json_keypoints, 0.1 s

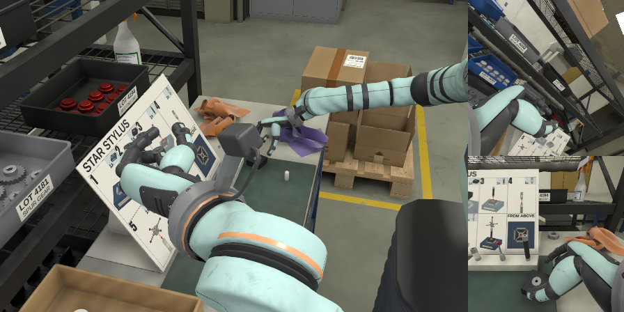R 518 -362 917, 24 67 -71, 94 -33 0, 37, tips 13 5 105, 13 73 106, 5 37 62. L 462 307 1400, 23 -97 2, -95 -23 20, 6, tips 13 -26 104, 13 -52 105, 5 -37 63. Base. Camera 284 649 1649, 24 -77 -59, -96 -28 -2
{"right": {"points": [489.9, -441.9, 1002.0, 491.5, -352.5, 917.0, 545.0, -371.4, 917.1], "thumb": [12.8, 5.3, 104.9], "index": [12.8, 72.7, 105.9], "middle": [5.3, 36.7, 62.4]}, "left": {"points": [433.4, 423.3, 1398.3, 449.3, 303.7, 1402.9, 473.9, 309.6, 1397.7], "thumb": [13.0, -26.0, 104.1], "index": [13.2, -51.9, 104.8], "middle": [5.0, -36.9, 62.8]}, "base": [0.0, 0.0, 0.000]}

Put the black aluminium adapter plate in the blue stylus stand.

{"right": {"points": [490.4, -439.7, 996.5, 491.9, -350.3, 911.5, 545.6, -369.3, 911.6], "thumb": [12.9, 5.1, 104.9], "index": [12.9, 72.9, 105.9], "middle": [5.2, 36.8, 62.1]}, "left": {"points": [433.6, 423.3, 1398.2, 449.3, 303.7, 1402.9, 474.1, 309.6, 1397.6], "thumb": [13.1, -26.0, 104.2], "index": [12.9, -51.6, 104.8], "middle": [4.9, -36.8, 62.8]}, "base": [0.1, 0.2, 0.000]}
